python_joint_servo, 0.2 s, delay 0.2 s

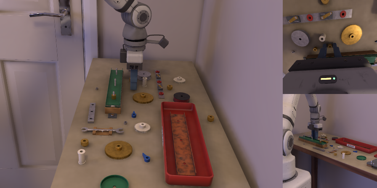R joints -17 35 97 0 48 31, 599 163 16, 0 0 -100, -25 -97 0, 22. Torso joints 435. Base. Camera 367 -687 444, 26 85 -47, 96 -27 5
arm.servo_j([-0.295, 0.617, 1.688, -0.001, 0.836, 0.547])
arm.gripper.move(0.022)
torso.move(0.435)
base.move(0.000, 0.000, 0.000)

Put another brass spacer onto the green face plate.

arm.servo_j([-0.295, 0.617, 1.688, -0.001, 0.834, 0.547])
arm.gripper.move(0.001)
